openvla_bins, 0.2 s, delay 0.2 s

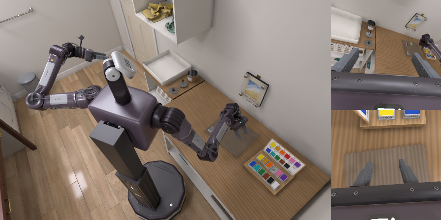R 511 165 1304, 43 84 33, -79 53 -31, 54. L -381 -338 1241, 89 5 46, 40 39 -83, 110. Base. Camera 1260, -11 -62 -78

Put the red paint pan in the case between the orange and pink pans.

112 99 156 129 127 127 125 128 128 128 128 128 128 255 128 128 128
